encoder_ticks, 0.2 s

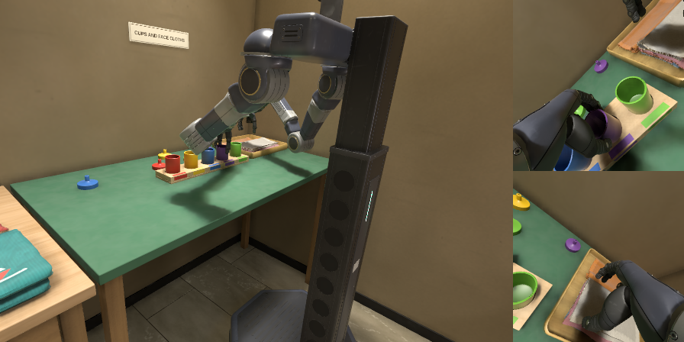R joints 22 37 -9 92 13 -92 -8, 568 -301 137, 0 0 -100, 100 0 0, 76, tips 15 1 124, 24 92 126, 6 92 125, -10 41 66, -22 39 60. L joints -1 53 -67 78 18 -80 57, 526 -88 73, 0 0 -100, -98 17 0, 48, tips 15 -14 124, 24 -76 125, 6 -78 126, -10 -42 56, -22 -41 51. Torso joints 575. Base. Camera -380 798 417, 59 -74 -33, -77 -64 7
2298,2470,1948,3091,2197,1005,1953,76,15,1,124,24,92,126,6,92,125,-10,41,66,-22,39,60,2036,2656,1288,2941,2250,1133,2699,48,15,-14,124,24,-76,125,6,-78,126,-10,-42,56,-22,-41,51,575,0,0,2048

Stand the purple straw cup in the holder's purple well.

2298,2471,1948,3091,2197,1006,1953,76,15,1,124,24,92,126,6,92,125,-10,41,66,-21,39,60,2036,2656,1288,2940,2250,1133,2699,47,15,-13,124,24,-77,125,6,-78,126,-11,-42,57,-21,-41,52,575,0,0,2048
